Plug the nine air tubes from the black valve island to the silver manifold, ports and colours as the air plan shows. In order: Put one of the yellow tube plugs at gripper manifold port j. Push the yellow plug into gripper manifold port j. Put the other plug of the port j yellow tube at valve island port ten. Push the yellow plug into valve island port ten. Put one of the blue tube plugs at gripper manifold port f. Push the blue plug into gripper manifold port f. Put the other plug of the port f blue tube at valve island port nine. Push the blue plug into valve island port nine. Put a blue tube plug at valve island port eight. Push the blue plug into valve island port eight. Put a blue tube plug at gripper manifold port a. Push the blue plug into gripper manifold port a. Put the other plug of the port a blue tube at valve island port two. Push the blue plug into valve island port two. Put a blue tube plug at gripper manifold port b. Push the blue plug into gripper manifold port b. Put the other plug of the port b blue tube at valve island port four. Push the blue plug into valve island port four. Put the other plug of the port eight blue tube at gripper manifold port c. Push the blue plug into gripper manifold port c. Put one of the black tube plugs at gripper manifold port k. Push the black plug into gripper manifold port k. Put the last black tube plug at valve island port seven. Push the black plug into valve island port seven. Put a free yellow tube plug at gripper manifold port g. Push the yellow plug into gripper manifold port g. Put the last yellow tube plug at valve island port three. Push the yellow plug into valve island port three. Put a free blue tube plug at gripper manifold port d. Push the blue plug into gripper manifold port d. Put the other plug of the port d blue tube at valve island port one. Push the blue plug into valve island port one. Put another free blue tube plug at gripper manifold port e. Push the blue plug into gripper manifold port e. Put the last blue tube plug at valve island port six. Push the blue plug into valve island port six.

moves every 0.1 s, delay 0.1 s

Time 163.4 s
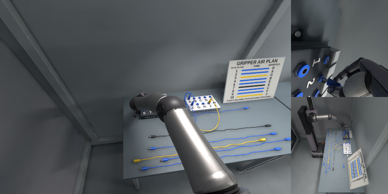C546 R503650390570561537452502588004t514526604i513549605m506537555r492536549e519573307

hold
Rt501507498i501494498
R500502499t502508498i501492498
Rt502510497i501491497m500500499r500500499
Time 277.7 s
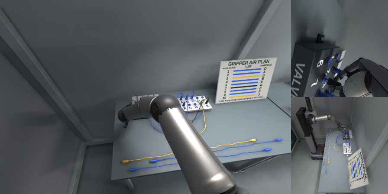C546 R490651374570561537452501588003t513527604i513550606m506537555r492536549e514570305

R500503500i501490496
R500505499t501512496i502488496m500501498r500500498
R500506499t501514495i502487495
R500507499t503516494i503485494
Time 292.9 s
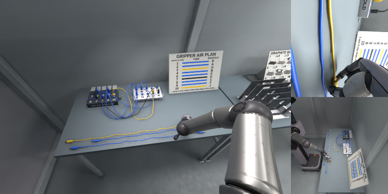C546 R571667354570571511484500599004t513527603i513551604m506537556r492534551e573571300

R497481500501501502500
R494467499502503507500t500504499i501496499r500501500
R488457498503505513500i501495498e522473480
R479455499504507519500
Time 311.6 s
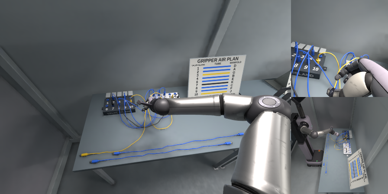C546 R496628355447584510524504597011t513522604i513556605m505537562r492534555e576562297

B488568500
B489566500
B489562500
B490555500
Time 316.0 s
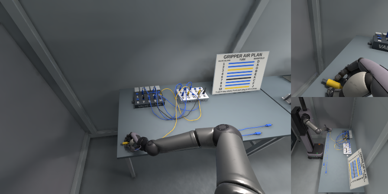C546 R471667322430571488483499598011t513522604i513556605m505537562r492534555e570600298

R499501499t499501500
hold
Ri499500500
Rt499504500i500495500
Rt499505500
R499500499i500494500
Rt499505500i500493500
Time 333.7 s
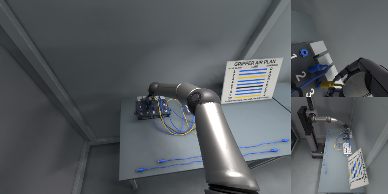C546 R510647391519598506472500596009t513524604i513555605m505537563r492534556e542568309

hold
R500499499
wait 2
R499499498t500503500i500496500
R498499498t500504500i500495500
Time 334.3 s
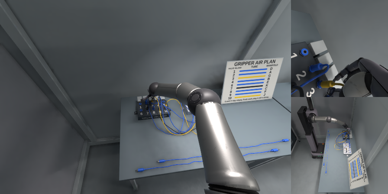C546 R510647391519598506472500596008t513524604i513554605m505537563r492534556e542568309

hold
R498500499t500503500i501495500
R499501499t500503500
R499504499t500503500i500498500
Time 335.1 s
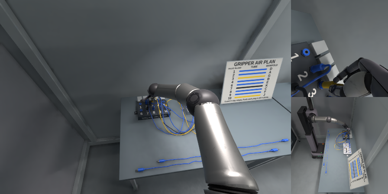C546 R510649391519598506472499596000t512529604i514547605m505537561r492534554e542569310

R501517499m500500497
Rr500500498
R501508499
R501505499
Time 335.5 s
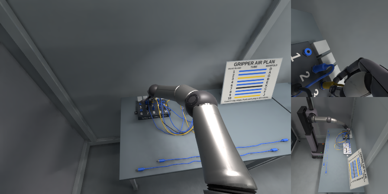C546 R510650392519598507472499596001t511529604i514547605m505537558r492534552e541570311

R501504499i501493498m500500499r500501499
hold
hold
hold
R501503498
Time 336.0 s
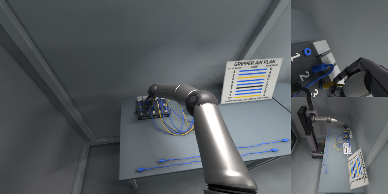C546 R510650391519598506472499596000t512529604i514546605m505537557r492535551e542570310

R500499498t501504499i500497499m500500501r500500501
R499491498t501498500i499504500m500500502r500499503
R496480498t501494500i499508500r500499504
R493464497500500499500t501494501i499509500m500500502
R492453495m500500502r500500502
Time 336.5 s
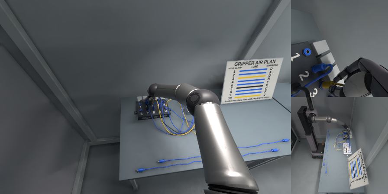C546 R510648390519598506472500596003t512527604i513549605m505537559r492534554e542568309

R501449487501501498500i500503500
R513454479501502497500m500500502
R529466469501503496500
R542479462500503496500
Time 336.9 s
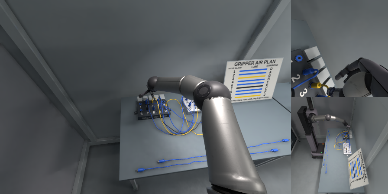C546 R510634388521598506473500596011t513523605i513556605m506537561r492534555e545557307

R550489458500503497500
R553494456500503497500
R552497457500502497500
R549497459500502497500
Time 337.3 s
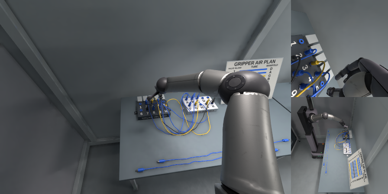C546 R525629375525597507476500597011t513523605i513556605m506537562r492534555e560544298

R543498463500502497500
R537498468
R525499478
hold
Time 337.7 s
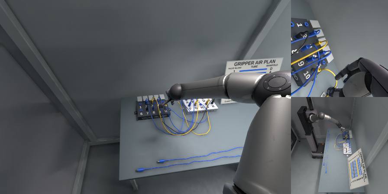C546 R539628364527596507478500597011t513523605i513556605m506537562r492534555e570540291

hold
hold
hold
hold
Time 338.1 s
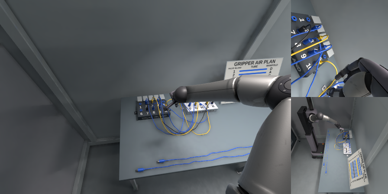C546 R541628362528596506478500598011t513523605i513556605m506537562r492534555e571540290

B499496500
R499499499 B497488500
B495479500
B494470500
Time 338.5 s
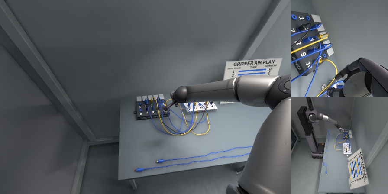C546 R542628362528596506478500598011t513523605i513556605m506537562r492534555e572540290

B492462500
B490455500
B489449500
B488442500
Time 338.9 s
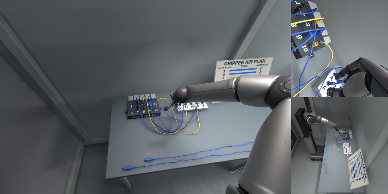C546 R542628362528596506478500598011t513523605i513556605m506537562r492534555e569540290

B487437500
B485433499
B485430499
B484428500
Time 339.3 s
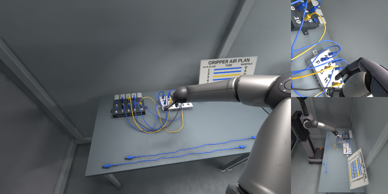C546 R541628362528596506478500598011t513523605i513556605m506537562r492534555e568540290

B484427500
B484428500
B485429500
B486431500
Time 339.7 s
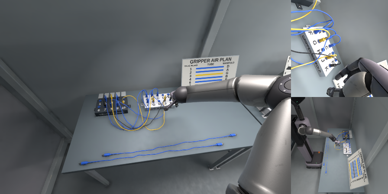C546 R541628362528596506478500598011t513523605i513556605m506537562r492534555e567540290

B486435499
B487440499
B488445500
B490451500
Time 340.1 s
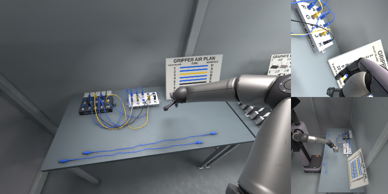C546 R541628362528596506478500598011t513523605i513556605m506537562r492534555e571540290

B491458500
B493466500
B494474500
B496483500
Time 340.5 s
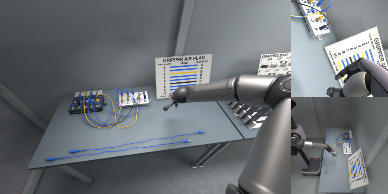C546 R541628362528596506478500598011t513523605i513556605m506537562r492534555e569540290

hold
hold
hold
hold
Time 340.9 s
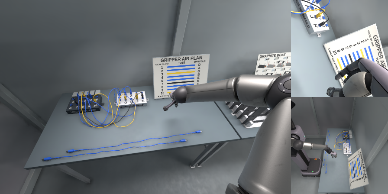C546 R541628362528596506478500598011t513523605i513556605m506537562r492534555e571540290

hold
R511504491
R520508483500501498500
R532514473501502497500
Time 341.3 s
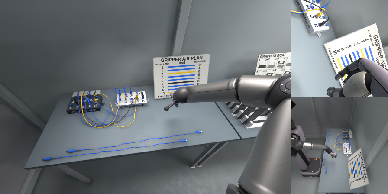C546 R542629362528596506478500598011t513523605i513556605m506537562r492534555e572540290

R541517467501502497500
R548520462501503497500
R550521460501503496500e543518466
R550522460501503496500e543521463
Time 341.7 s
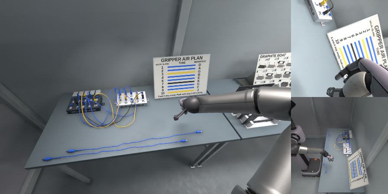C546 R555634352531595506480500598011t513523605i513556605m506537562r492534555e581542284

R549523461501503496500e541525461
R545528465500502497500
R539533470500502497500
R530536479
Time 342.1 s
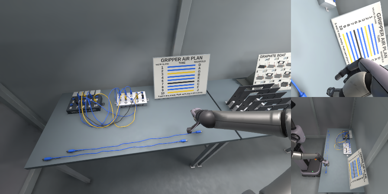C546 R572643340535593506483500599011t513523605i513556605m506537562r492534555e596551270

R521537487500501498500
R514534494
R508529497500501499500e506525502
R505519499
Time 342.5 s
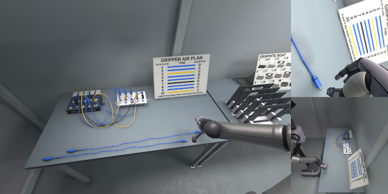C546 R577653337536593506484500599011t513523605i513556605m506537562r492534555e599558269

hold
hold
hold
hold
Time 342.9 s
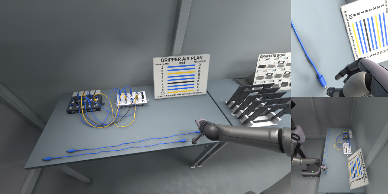C546 R579656337537593506485500599011t513523605i513556605m506537562r492534555e600562269

hold
hold
R498499501
hold
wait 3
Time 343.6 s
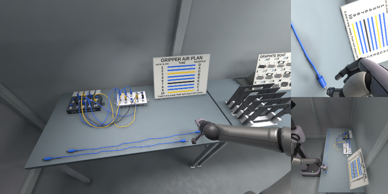C546 R578656337537593506485500599011t513523605i513556605m506537562r492534555e599562270

R492511503501500492500e487501525
R486522505502500485500e473506547
R487528506503500478500e466512556
R493527505504499476500
R501522503504499476500
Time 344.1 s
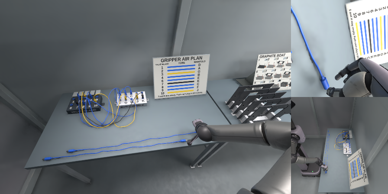C546 R577661338548588506485501599011t513523605i513556605m506537562r492534555e594563280

R505516501504499477500
R504512500503500483500
R502509500502500489500
hold
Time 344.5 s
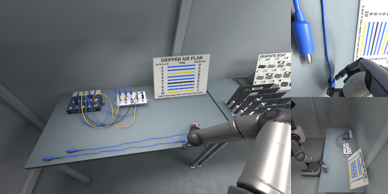C546 R578666339567574510485501599011t513523605i513556605m506537562r492534555e585568291

hold
hold
hold
Rt501505500i500497501
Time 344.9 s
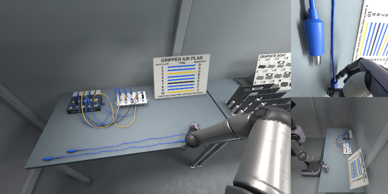C546 R579668339570570511485500599011t512523605i513556605m506537562r492534555e583570293

Rt501506500
Ri500495500
R500500500t500506500i501492500
Rt500506500
